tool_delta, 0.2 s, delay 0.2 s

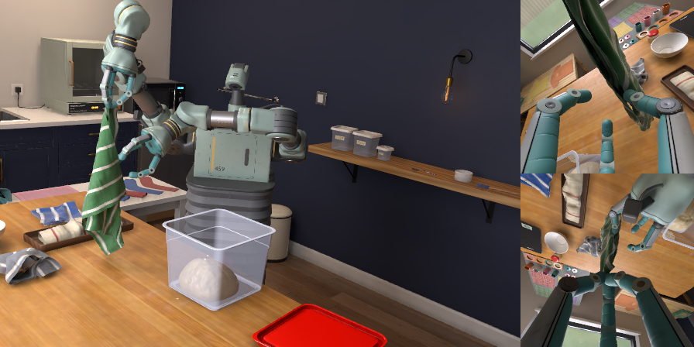R -387 214 1428, -18 97 -18, 59 -4 -81, 0, tips 0 -9 146, 4 1 143, -6 6 145. L -342 375 1421, -63 51 -59, -69 0 73, 54, tips 0 36 147, 30 -17 147, -31 -17 147. Base. Camera 1579, 2 25 97, 100 -9 0

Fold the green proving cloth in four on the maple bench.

R500500500t500509495i492497496m509492494 L467519483510500494491t500495499i495503499m505502499
